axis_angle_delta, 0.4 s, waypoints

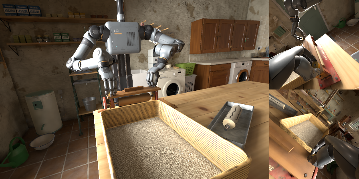R 512 -205 974, -1 -1 -100, 100 8 -1, 10, tips 27 35 122, 25 59 124, 6 64 127, -13 54 121. L 464 70 972, 0 0 -100, -10 100 0, 19, tips 22 -29 123, 25 -68 126, 6 -60 124, -13 -57 121. Base. Camera 1149 -296 1163, -91 31 -28, 34 94 -6

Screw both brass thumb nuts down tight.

right position: -0.2 -0.4 0.2; rotation: -0.96 0.22 -0.16 0.4; gripper: 4.5; thumb: -1.0 -1.9 0.1; index: 0.2 1.7 0.1; middle: 0.0 1.2 -0.3; ring: -0.2 2.3 0.0
left position: -0.3 0.0 0.2; rotation: 0.33 0.13 -0.93 0.9; gripper: 2.5; thumb: 0.0 0.4 0.0; index: 0.0 -0.2 0.0; middle: 0.0 -0.4 0.0; ring: 0.0 -0.3 0.0
base: 0.0 0.0 -0.2
